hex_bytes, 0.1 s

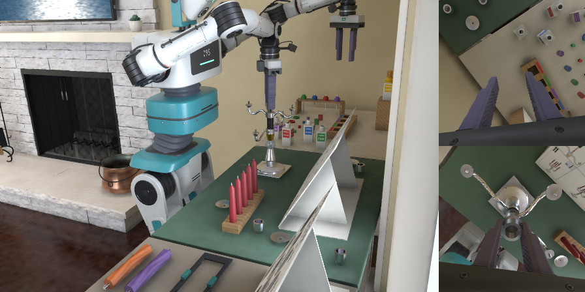R 165 383 1491, -1 100 1, 15 1 -99, 29. L 495 266 1734, 0 100 0, -65 0 76, 46. Base. Camera 1426, -2 34 94, 100 5 0

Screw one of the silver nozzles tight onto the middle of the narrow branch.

8008008008047FEAA6DEC800800800800800800A3D800800800
